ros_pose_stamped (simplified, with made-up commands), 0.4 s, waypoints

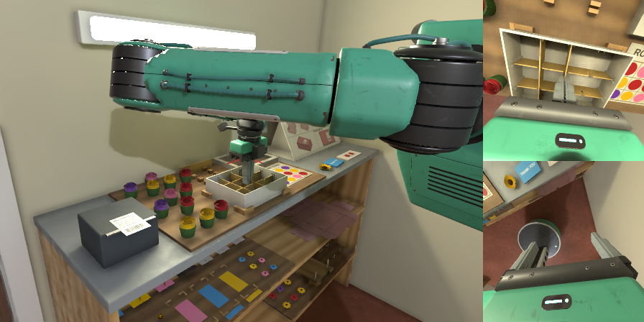R 412 -406 1074, 0 0 -100, 0 -100 0, 110. L 540 167 852, -1 0 -100, 23 -97 0, 1. Base. Camera -106 654 1195, 77 -55 -33, -57 -82 4
right_pose: {position: {x: 0.4123, y: -0.4062, z: 1.0737}, orientation: {x: -1.000, y: 0.000, z: 0.001, w: 0.001}}
right_gripper: {position: 0.1100}
left_pose: {position: {x: 0.5395, y: 0.1671, z: 0.8522}, orientation: {x: 0.993, y: 0.117, z: -0.003, w: 0.001}}
left_gripper: {position: 0.0010}
base: {forward: 0.0000, left: 0.0000, turn_left: 0.000}

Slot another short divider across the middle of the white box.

right_pose: {position: {x: 0.4122, y: -0.4062, z: 1.0737}, orientation: {x: -1.000, y: 0.000, z: 0.001, w: 0.001}}
left_pose: {position: {x: 0.5392, y: 0.1666, z: 0.8471}, orientation: {x: 0.993, y: 0.117, z: -0.002, w: 0.001}}
left_gripper: {position: 0.0000}
